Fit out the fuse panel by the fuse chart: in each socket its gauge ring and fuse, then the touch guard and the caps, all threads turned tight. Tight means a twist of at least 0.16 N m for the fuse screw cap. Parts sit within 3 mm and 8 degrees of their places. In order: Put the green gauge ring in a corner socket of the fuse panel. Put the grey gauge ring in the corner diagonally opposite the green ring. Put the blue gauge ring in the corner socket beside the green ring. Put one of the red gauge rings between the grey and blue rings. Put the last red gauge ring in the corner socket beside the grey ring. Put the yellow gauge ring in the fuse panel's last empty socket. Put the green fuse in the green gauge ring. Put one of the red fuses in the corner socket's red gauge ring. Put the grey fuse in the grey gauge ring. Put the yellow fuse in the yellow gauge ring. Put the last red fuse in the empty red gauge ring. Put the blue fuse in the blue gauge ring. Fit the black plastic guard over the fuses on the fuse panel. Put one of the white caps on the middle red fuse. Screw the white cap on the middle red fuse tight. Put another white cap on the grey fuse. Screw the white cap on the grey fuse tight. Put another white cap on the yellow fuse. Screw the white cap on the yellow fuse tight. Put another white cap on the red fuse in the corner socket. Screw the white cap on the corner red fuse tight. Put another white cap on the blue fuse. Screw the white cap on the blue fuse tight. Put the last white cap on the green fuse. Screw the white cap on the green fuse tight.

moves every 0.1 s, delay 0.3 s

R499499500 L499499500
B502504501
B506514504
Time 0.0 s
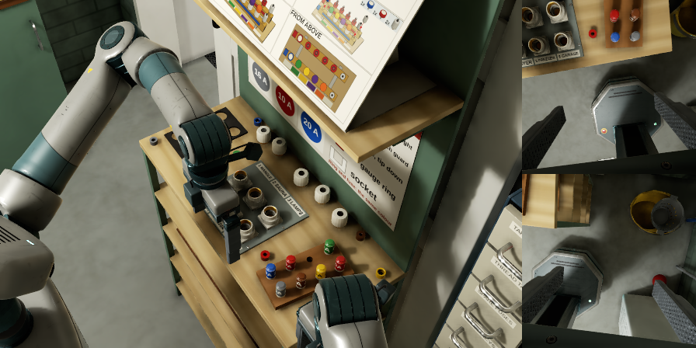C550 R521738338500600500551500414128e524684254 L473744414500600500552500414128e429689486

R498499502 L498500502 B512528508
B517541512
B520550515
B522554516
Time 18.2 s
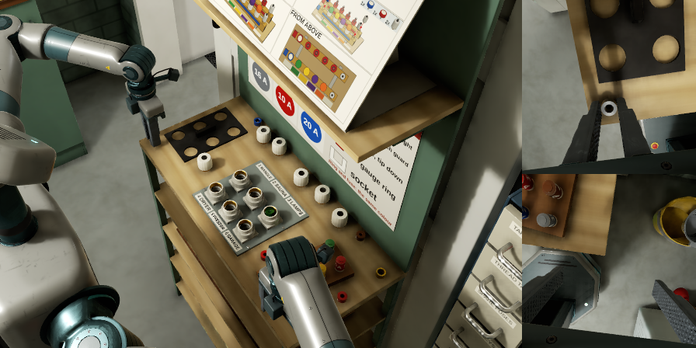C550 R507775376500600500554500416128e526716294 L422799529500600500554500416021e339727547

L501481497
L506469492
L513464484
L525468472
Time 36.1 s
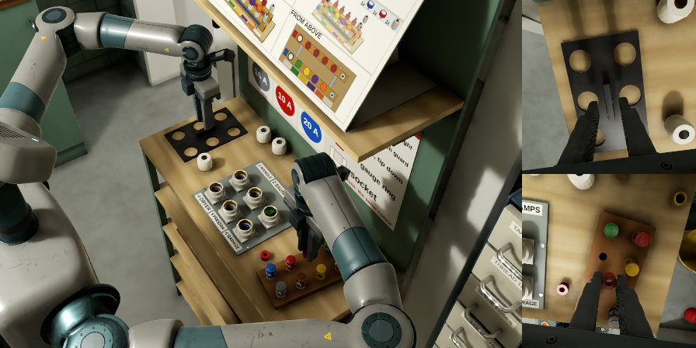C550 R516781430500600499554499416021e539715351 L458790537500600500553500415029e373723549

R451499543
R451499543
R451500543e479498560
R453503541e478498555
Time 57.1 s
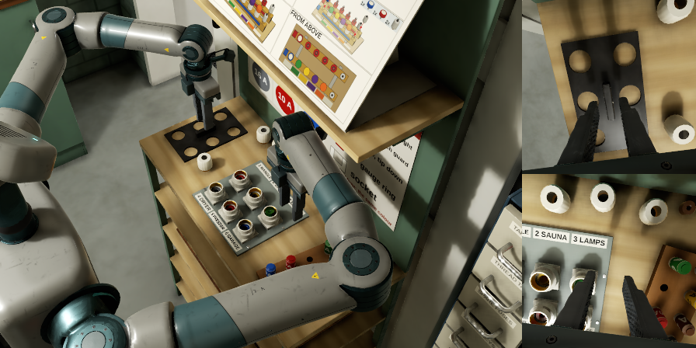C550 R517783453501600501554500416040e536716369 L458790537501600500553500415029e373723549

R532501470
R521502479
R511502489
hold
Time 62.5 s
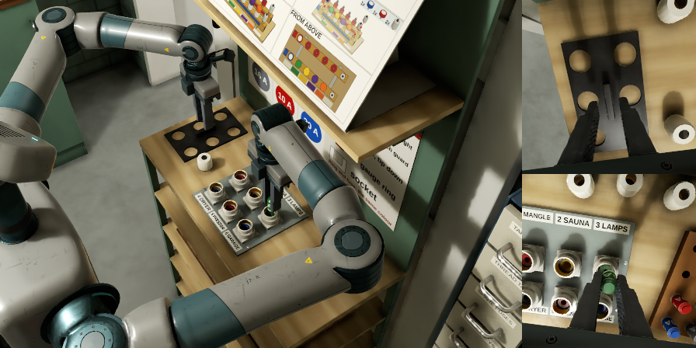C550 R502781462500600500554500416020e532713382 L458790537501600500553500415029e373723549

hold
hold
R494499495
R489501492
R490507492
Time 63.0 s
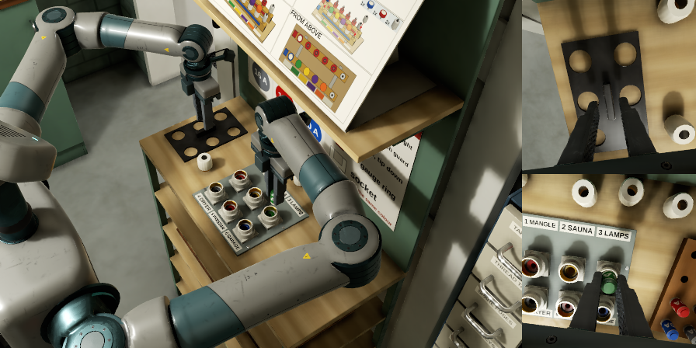C550 R503779464500600500554500416020e531712383 L458790537501600500553500415029e373723549

R494514495
R498520497
R499522498
R500519499
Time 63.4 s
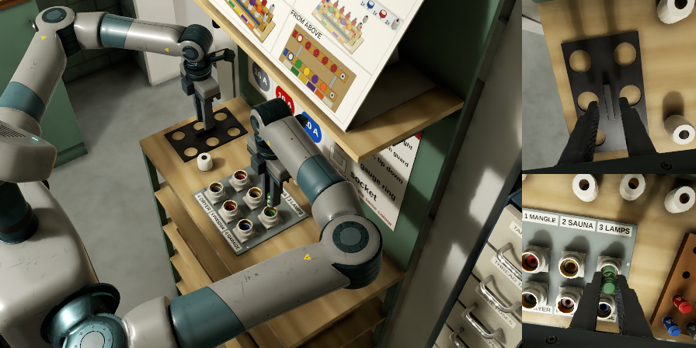C550 R501781462501600500554500416020e532713383 L458790537501600500553500415029e373723549

R500514499
hold
R499503498
hold
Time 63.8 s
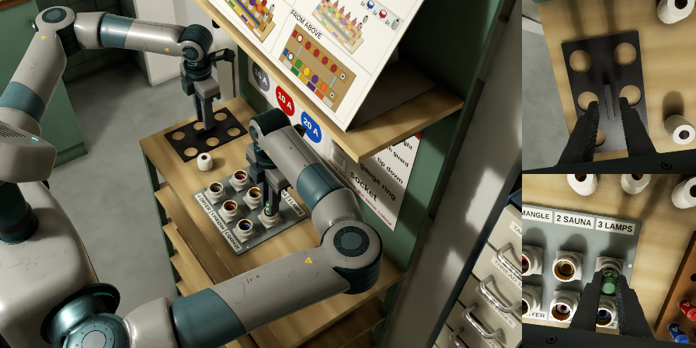C550 R501788462500600500554500416020e532717383 L458790537501600500553500415029e373723549

hold
R500499499
hold
R500499499500500500520
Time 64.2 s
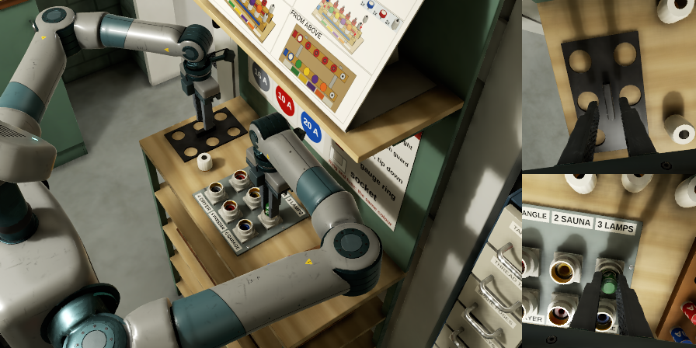C550 R500789462500600500554500416020e532718383 L458790537501600500553500415029e373723549

hold
hold
hold
R500495499
R500486499
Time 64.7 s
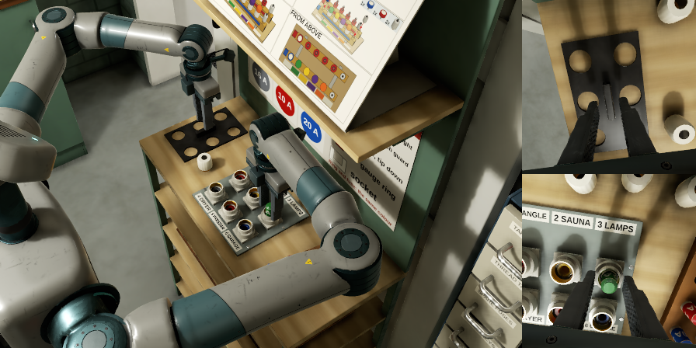C550 R500789462500600500554500416040e532718383 L458790537501600500553500415029e373723549

R505478494
R515472484e504483483
R527476472
R539484462
R546493455
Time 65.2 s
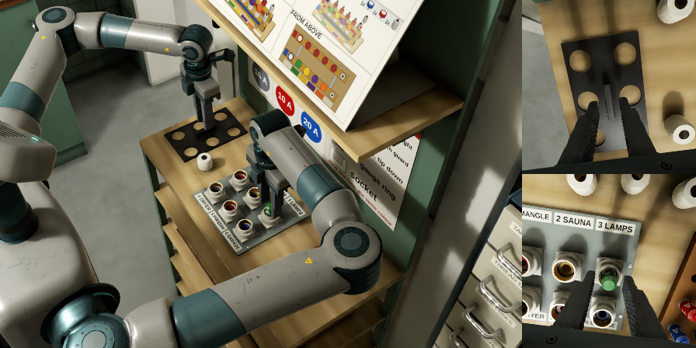C550 R501785461500600500554500416040e533715381 L458790537501600500553500415029e373723549

R550497453
R551499452
R550499452e507505447
R548501454e504503452
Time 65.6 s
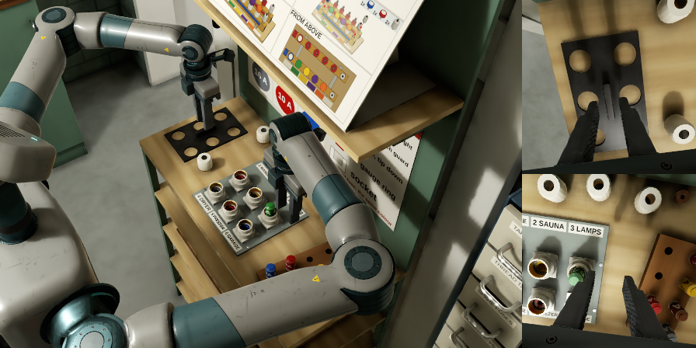C550 R515780449500600500554500416040e537713364 L458790536501600500553500415029e373723549

R544505458
R535509467
R522511479
R511509489
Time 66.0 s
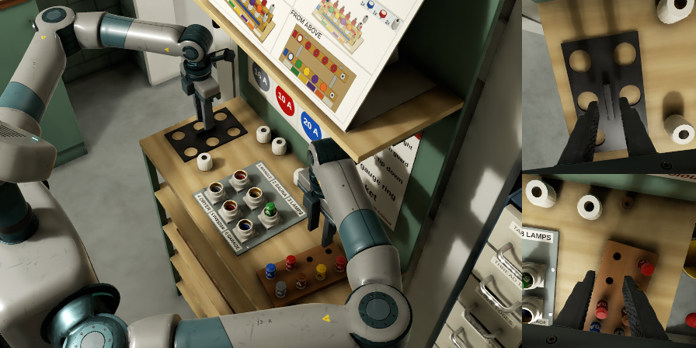C550 R530780435500600500554500416040e539714350 L458790537501600500553500415029e373723549

hold
R500502498
R499500499
hold
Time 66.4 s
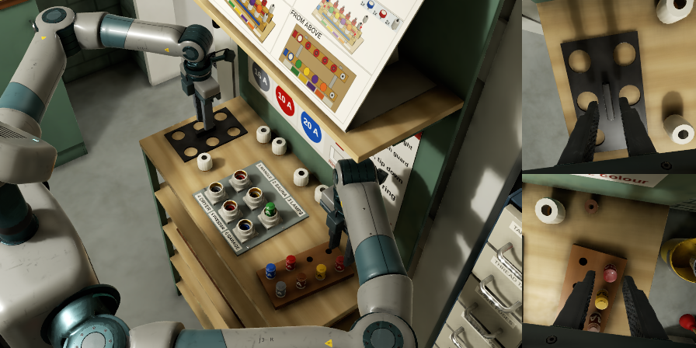C550 R540784426500600500554500416040e539717340 L458790536501600500553500415029e373723549

hold
R499511499
R499521499
R499525499
R500520499
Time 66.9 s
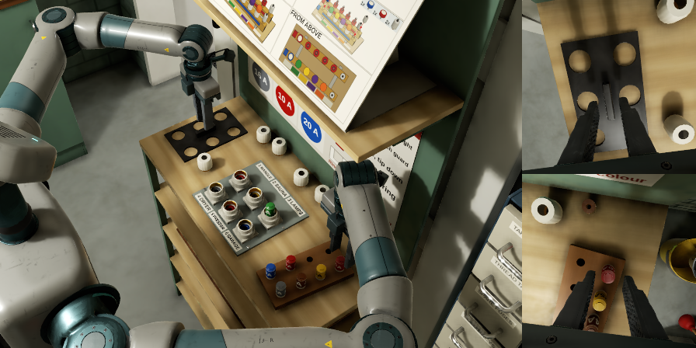C550 R540784426500600500554500416040e539717340 L458790536501600500553500415029e373723549

R499512499
hold
hold
hold
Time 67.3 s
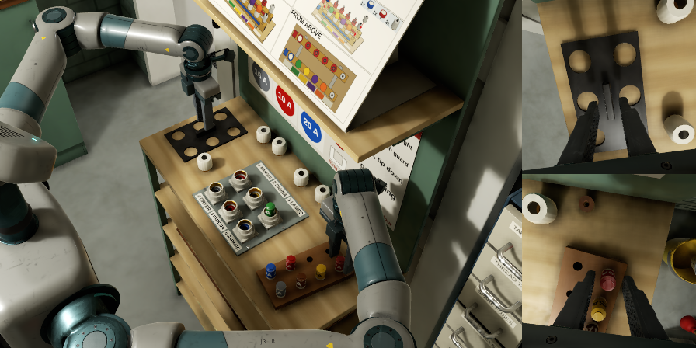C550 R540791426500600500554500416040e539721341 L458790536501600500553500415029e373723549

R499499499500500500460
hold
hold
hold
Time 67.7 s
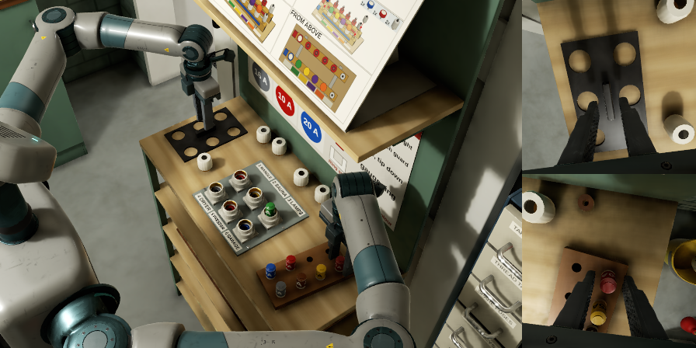C550 R540793426500600500554500416040e539722340 L458790536501600500553500415029e373723549

R500497500
R500490500
R499480500
R497467501
R494457505
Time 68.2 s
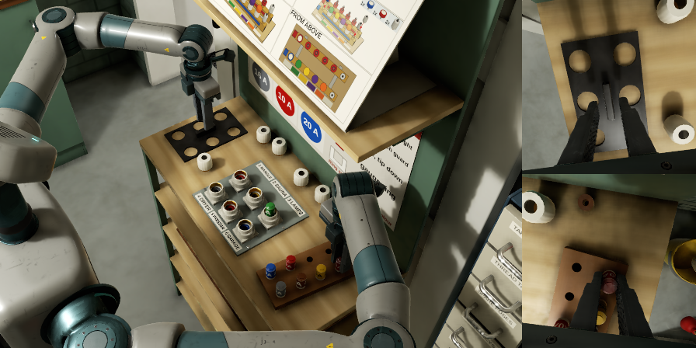C550 R540792426500600500554500416020e539722341 L458790536501600500553500415029e373723549

R488454512e498476515
R481457520e497474525
R471469531
R462481542
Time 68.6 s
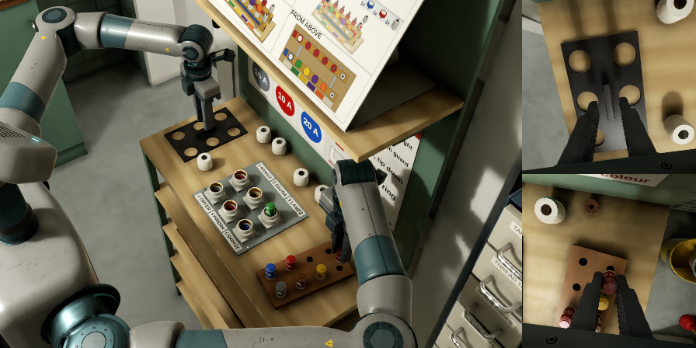C550 R538779428500600500554500416020e539715342 L458790536501600500553500415029e373723549

R455491549
R452496552
R452498552e488495560
R452499552e485495559
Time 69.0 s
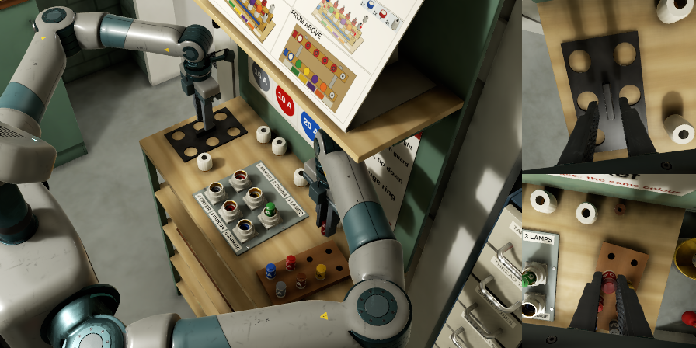C550 R529771438500600500554499416020e538710352 L458790536500600500553500415029e373723549

R452499551e482496559
R451499552e479498559
R452499552e475498560
R452500552
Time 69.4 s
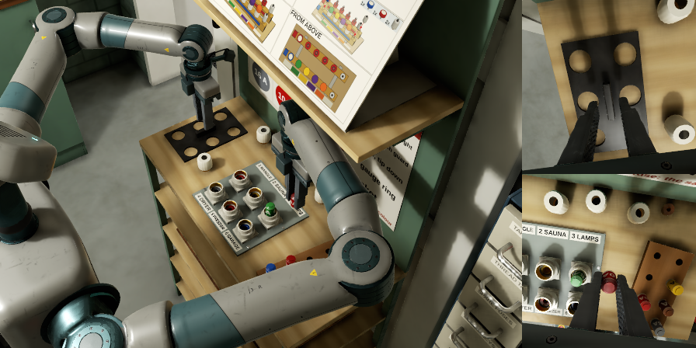C550 R510771459500600499554499416020e532707377 L458790537501600500553500415029e373723549

R452501551
R454504549
R462512541
R471520531
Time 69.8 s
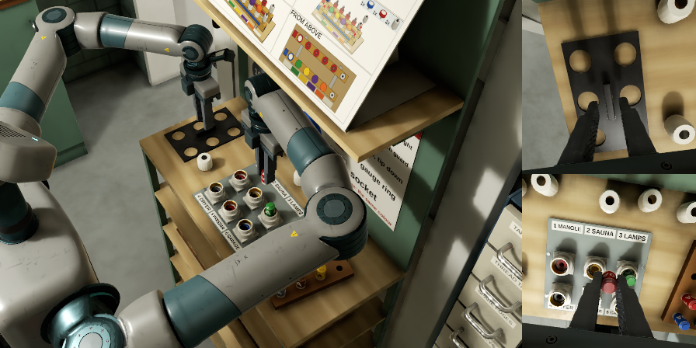C550 R496771475500600499554499416020e526706393 L458791537501600500553500415029e373723549

R483522517
R492518508
R497510501
R499505499
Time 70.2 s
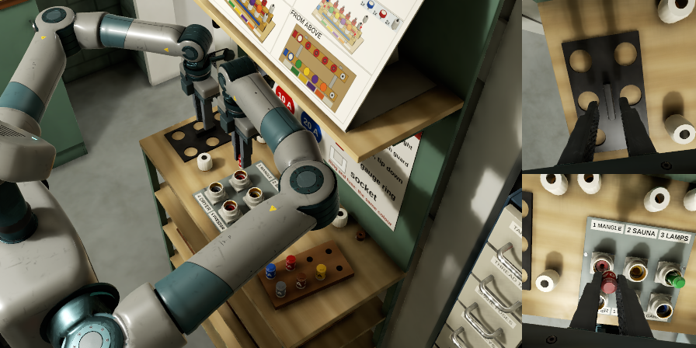C550 R483776489500600499554499416020e516708409 L457790537501600500553500415029e373723549

hold
hold
hold
hold
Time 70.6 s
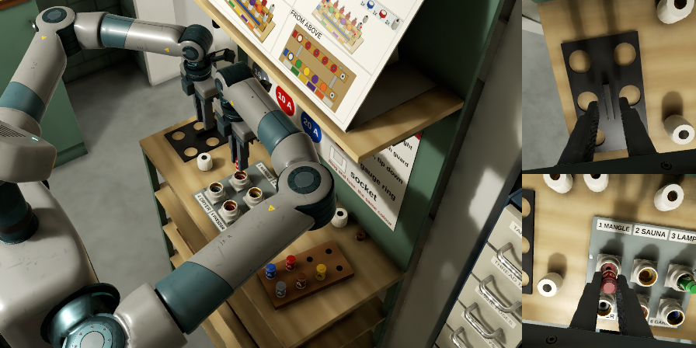C550 R482780490500600500554500416020e515711412 L458790537501600500553500415029e373723549

R500506498
R499514498
R499520498
R499521499
R499517499
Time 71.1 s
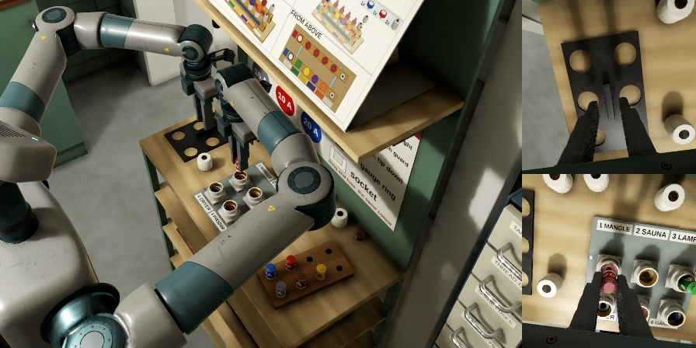C550 R482782490500600500554500416020e515713412 L458790537501600500553500415029e373723549

R500512498
R500506498
R500503498
hold
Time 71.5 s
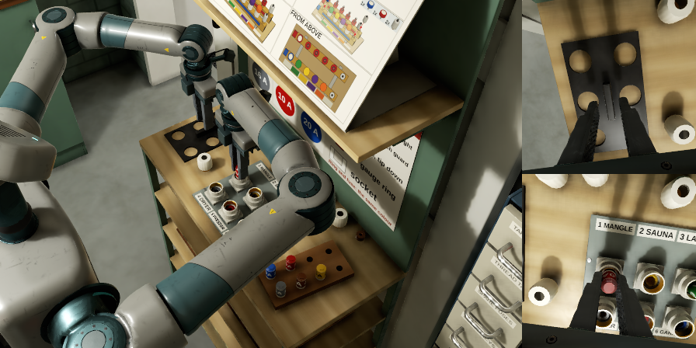C550 R482788491500600500554500416020e515716412 L458790537501600500553500415029e373723549

hold
hold
R500499499500500500520
hold
hold
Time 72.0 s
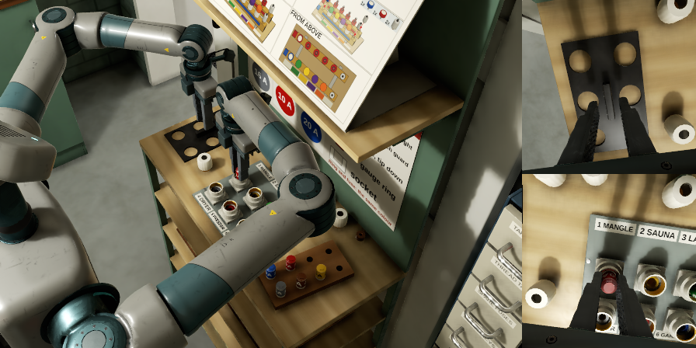C550 R482789490500600500554500416020e515717412 L458790537501600500553500415029e373723549

hold
R499494498
R499486498
R502478492
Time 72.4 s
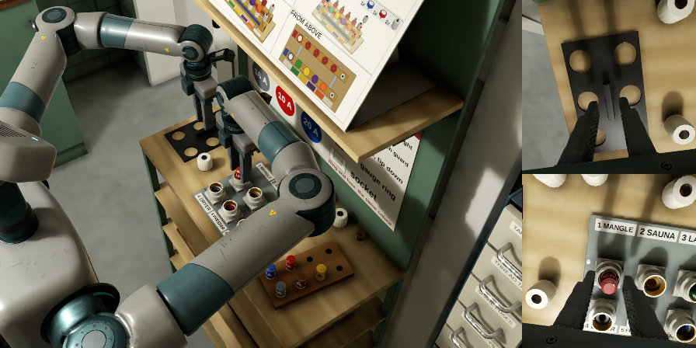C550 R482789490500600500554500416040e515717412 L458790537501600500553500415029e373723549

R505473481
R510475466
R514483451
R517492441e530492450
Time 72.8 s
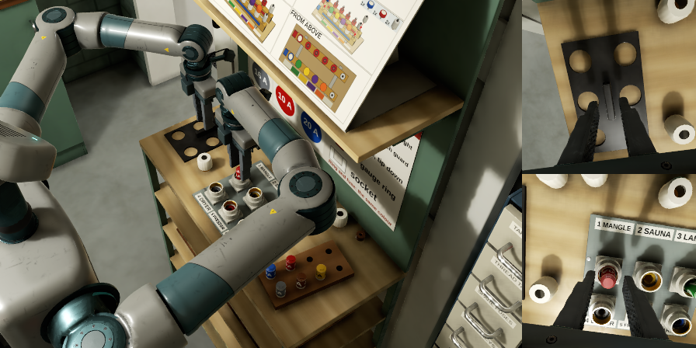C550 R482785489500600500554500416040e515715412 L458790537501600500553500415029e373723549

R518497437
R518499436
R518499435
R518499435
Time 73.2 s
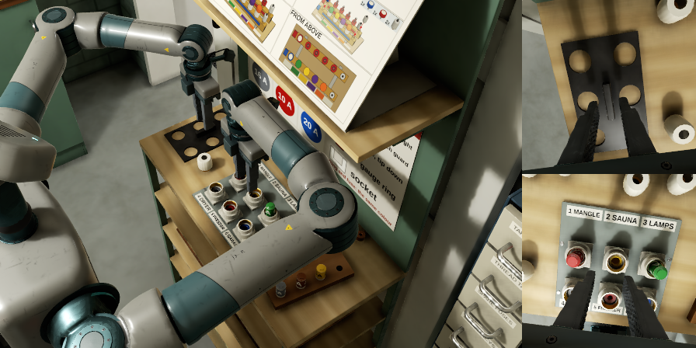C550 R488780471501600501554500416040e526710394 L458790536501600500553500415029e373723549

R518500435
R518500435
R518500435e513502437
R518500435e510502434
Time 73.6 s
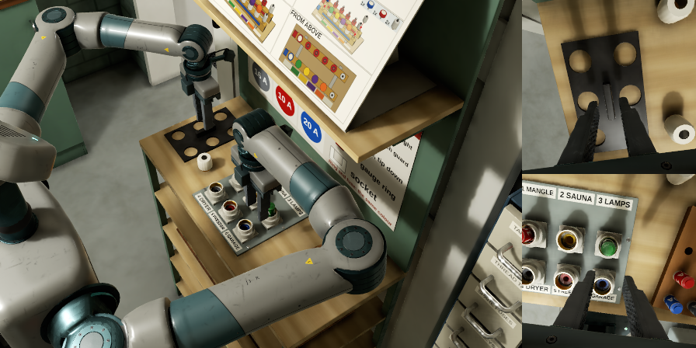C550 R494779452501600501554500416040e532710379 L458790537501600500553500415029e373723549

R518500436e507503432
R517502438e504506433
R516506443e500507440
R512509455e499510452
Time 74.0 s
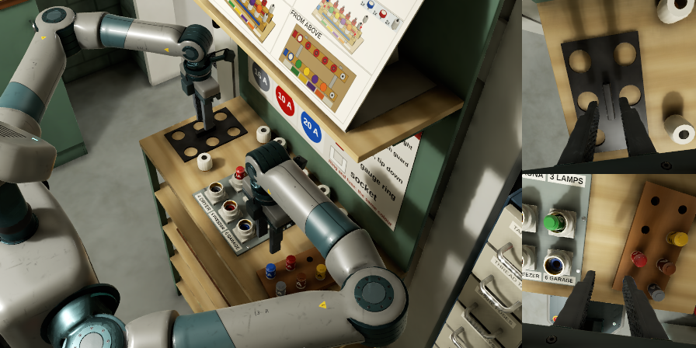C550 R500780430500600501554500416040e538711357 L458790537501600500553500415029e373723549

R508511472e499510471
R503509486
hold
hold
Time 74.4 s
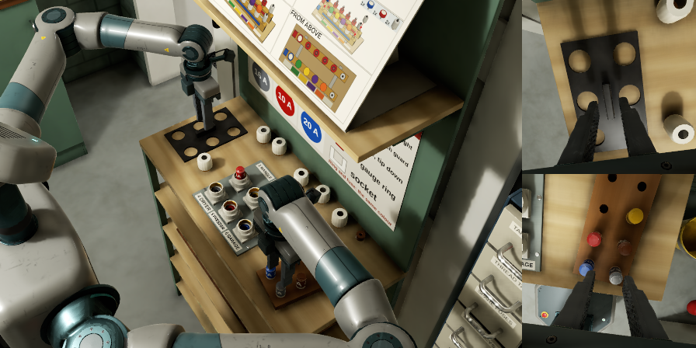C550 R505782412500600501554500416040e538713335 L458790536501600500553500415029e373723549

R499500499500500500500
hold
hold
R499511499
R499521499
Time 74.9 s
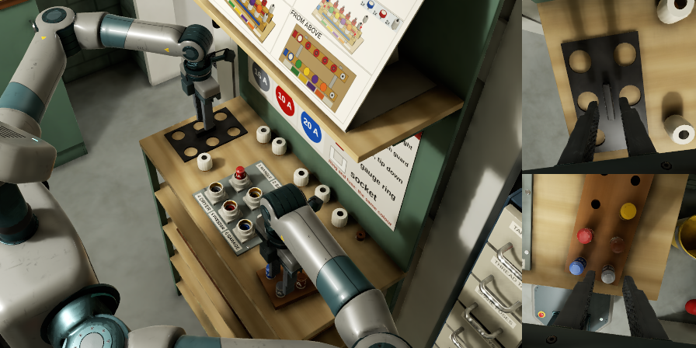C550 R506784410500600500554500416040e538714332 L458790537501600500553500415029e373723549

R499525499
R500520499
R499512500
R499505500
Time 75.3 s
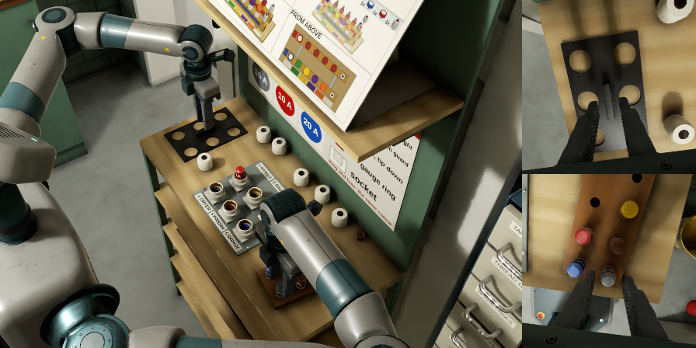C550 R506789410500600500554500416040e538718332 L458790536501600500553500415029e373723549

hold
hold
R500499499500500500460
hold
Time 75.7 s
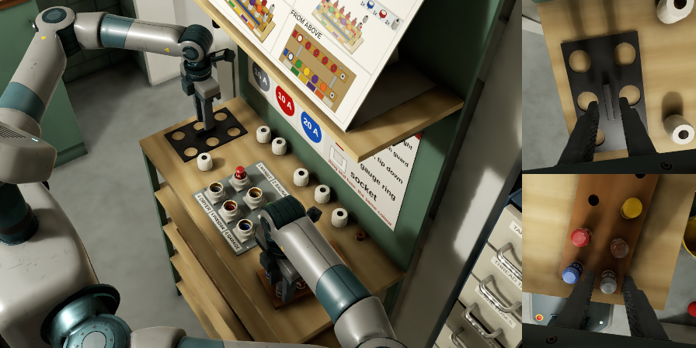C550 R505793410500600500554500416040e538720332 L458790536501600500553500415029e373723549

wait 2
R499498499
R499490499
R499480500
R497467504
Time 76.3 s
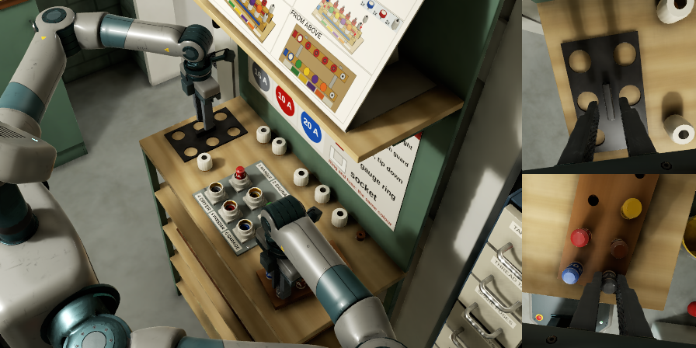C550 R506793410500600500554500416020e538720332 L458790536501600500553500415029e373723549

R494459509e499475511
R488459520e499472526
R481465532e499474541
R474477545e498481559
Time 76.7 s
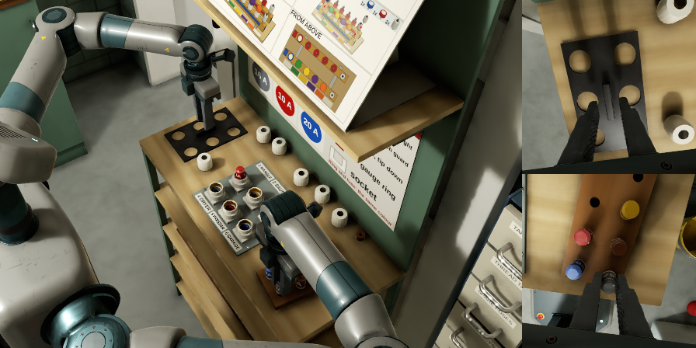C550 R505787410500600500554500416020e538717332 L458790536501600500553500415029e373723549

R469488554e496488569
R467495559e493493573
R466499561e489496573
R465499561e485497571
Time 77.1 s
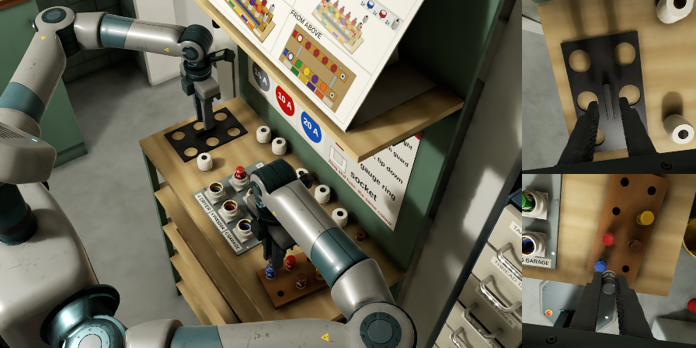C550 R499775422500600499554499416020e537707351 L458790536500600500553500415029e373723549

R465500561e481498569
R465499561e477499567
R466499561e474499564
R466499560
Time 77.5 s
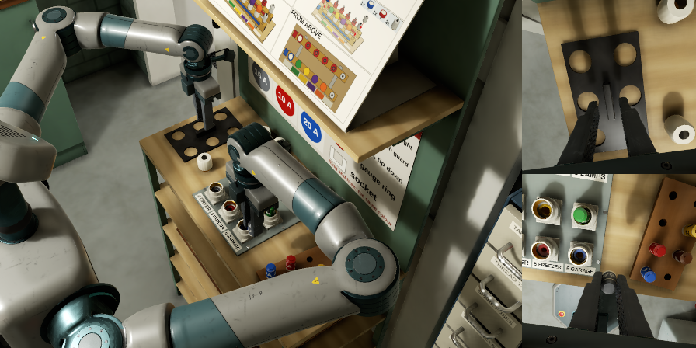C550 R489774441500600499554499416020e534705370 L458790537500600500553500415029e373723549

R467501559
R469506553
R474511546
R483514530
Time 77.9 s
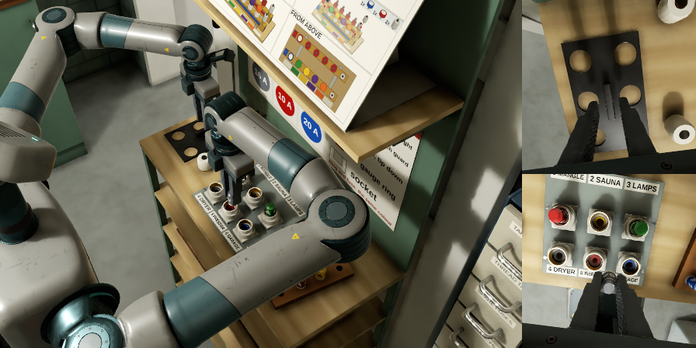C550 R476774465500600499554499416020e523704398 L458790537501600500553500415029e373723549

R492513516
R498509504
hold
hold
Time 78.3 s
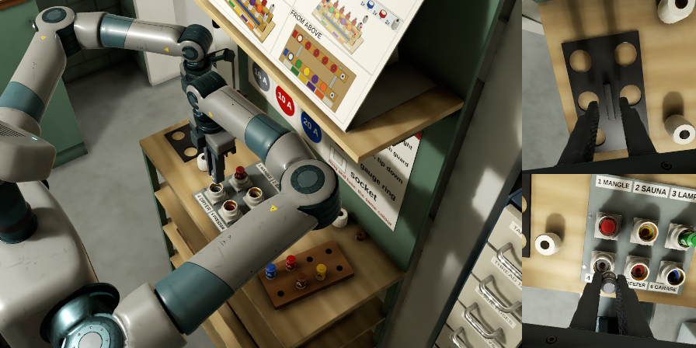C550 R467778480500600499554499416020e515708410 L457791537501600500553500415029e373723549

hold
R499507499
R499514500
R499520499
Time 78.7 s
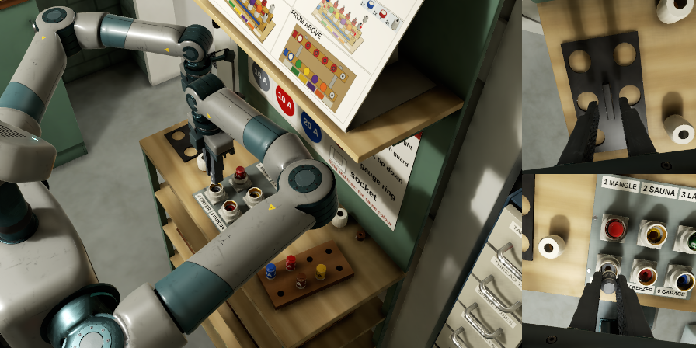C550 R467780481500600500554500416020e515709410 L458790536501600500553500415029e373723549

R499521499
R500518498
R500513498
hold
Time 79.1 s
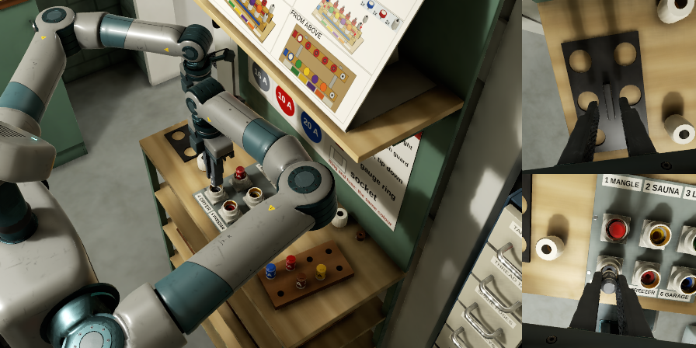C550 R467785481500600500554500416020e515712411 L458790537501600500553500415029e373723549

hold
R500500499
hold
hold
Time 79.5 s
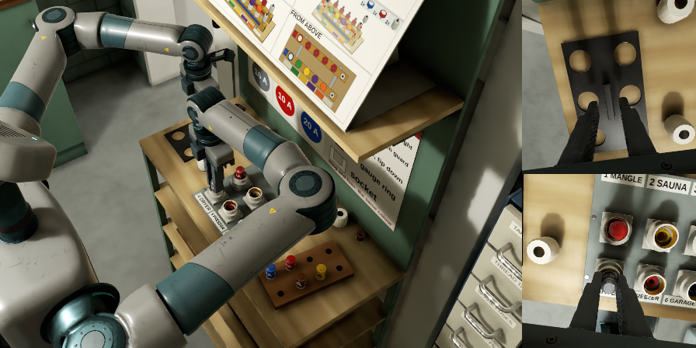C550 R467789481500600500554500416020e516714411 L458790537501600500553500415029e373723549

hold
R499499499500500500520
hold
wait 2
R500494498
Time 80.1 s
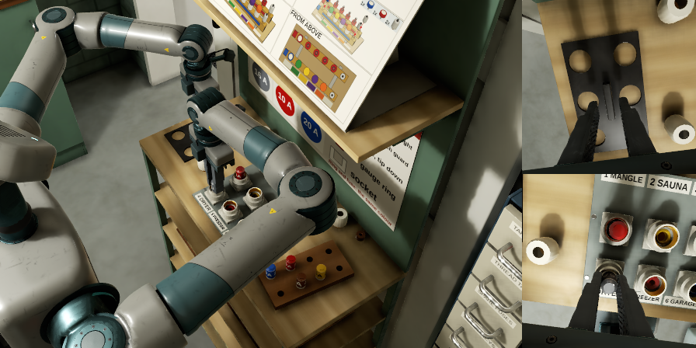C550 R467789481500600500554500416040e516714412 L458790537501600500553500415029e373723549

R500486498
R505478494
R513473485
R525475473e518484471
